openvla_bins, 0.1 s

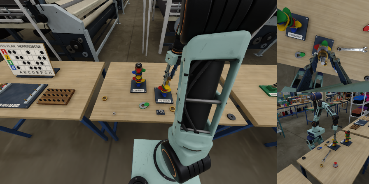R 209 -103 645, 0 63 78, 89 -36 29, 40. Base. Camera 1488, 0 -62 -78

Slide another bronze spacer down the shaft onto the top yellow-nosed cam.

128 134 135 128 128 128 69 128 128 128
